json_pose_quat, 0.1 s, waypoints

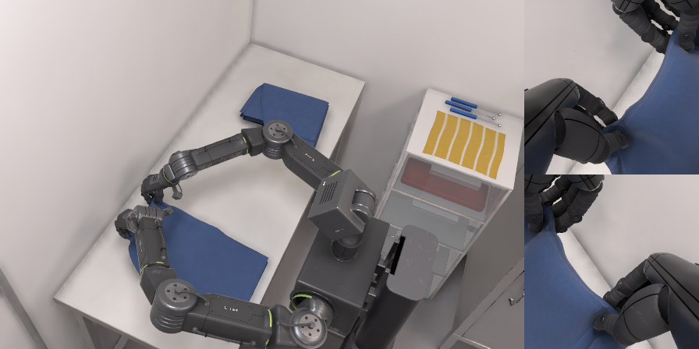R 650 -59 912, 1 1 -100, 94 34 1, 3, tips 14 31 104, 18 47 107, 3 46 107, -11 40 103, -23 40 92. L 647 57 909, 1 0 -100, -94 34 0, 0, tips 17 -37 104, 18 -52 106, 2 -42 107, -11 -38 102, -23 -40 92. Base. Camera 55 753 2268, 19 -61 -77, -91 -40 9
{"right": {"position": [0.650, -0.059, 0.912], "rotation": [0.001, 0.573, 0.819, 0.004], "gripper": 0.003, "thumb": [0.014, 0.031, 0.104], "index": [0.018, 0.047, 0.107], "middle": [0.003, 0.046, 0.107], "ring": [-0.011, 0.040, 0.103], "little": [-0.023, 0.040, 0.092]}, "left": {"position": [0.647, 0.057, 0.909], "rotation": [0.003, -0.573, 0.820, -0.001], "gripper": 0.000, "thumb": [0.017, -0.037, 0.104], "index": [0.018, -0.052, 0.106], "middle": [0.002, -0.042, 0.107], "ring": [-0.011, -0.038, 0.102], "little": [-0.023, -0.040, 0.092]}, "base": [0.000, 0.000, 0.000]}

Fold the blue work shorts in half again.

{"right": {"position": [0.636, -0.060, 0.936], "rotation": [0.000, 0.573, 0.819, 0.002], "gripper": 0.000, "thumb": [0.020, 0.073, 0.074], "index": [0.015, 0.017, 0.090], "middle": [0.005, 0.028, 0.097], "ring": [-0.010, 0.039, 0.102]}, "left": {"position": [0.633, 0.057, 0.933], "rotation": [-0.002, -0.567, 0.824, 0.001], "thumb": [0.021, -0.076, 0.074], "index": [0.016, -0.024, 0.093], "middle": [0.005, -0.026, 0.097], "little": [-0.023, -0.041, 0.092]}}
